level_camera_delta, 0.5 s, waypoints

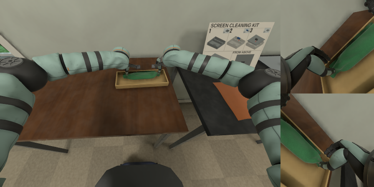R 119 392 492, -1 99 11, -9 -11 99, 26, tips 13 20 104, 18 59 105, 4 59 105. L -82 392 473, -1 99 10, 9 10 -99, 27, tips 13 -20 105, 18 -59 106, 3 -60 105. Base. Head -2 38. Camera 453, 1 80 61, 100 -1 0

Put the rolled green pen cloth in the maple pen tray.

R530460440500500500499t500501500i500500500m500501500 L480460440499500500499t500500500i500499500m500501500 B500500500 E499500
